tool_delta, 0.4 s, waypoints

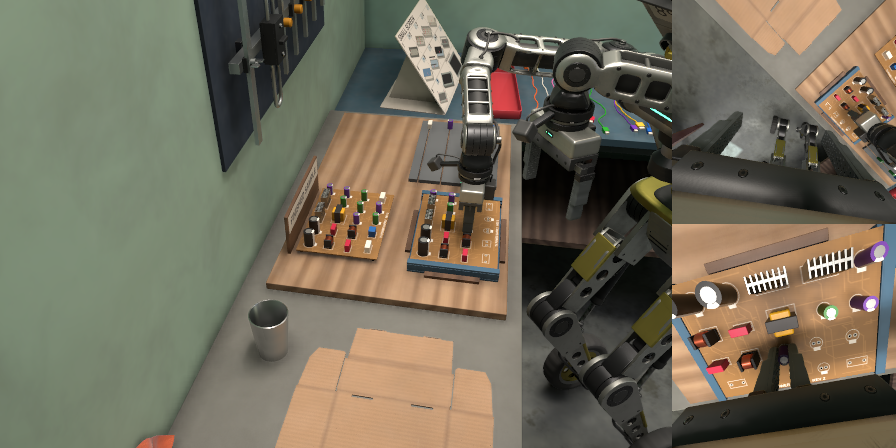R 256 846 1105, -1 100 0, 23 1 97, 14. L 319 578 835, 0 100 0, -32 0 95, 110. Base. Camera 905, -2 60 80, 100 3 0

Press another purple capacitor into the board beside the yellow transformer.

R500500523499499500487 L503500502500500500500
